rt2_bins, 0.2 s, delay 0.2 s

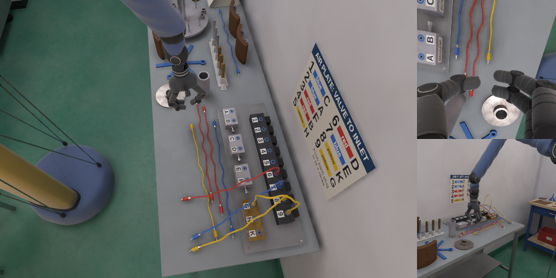R 232 -858 125, -8 -8 -99, -44 90 -3, 20, tips 0 -22 159, 15 21 160, -15 21 160. Base. Camera -386 -1089 1041, 46 11 -88, 20 -98 -1

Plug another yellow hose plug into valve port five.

0 128 128 103 132 123 126 221 128 128 128 128 128 128 128 128 128 128 128 128
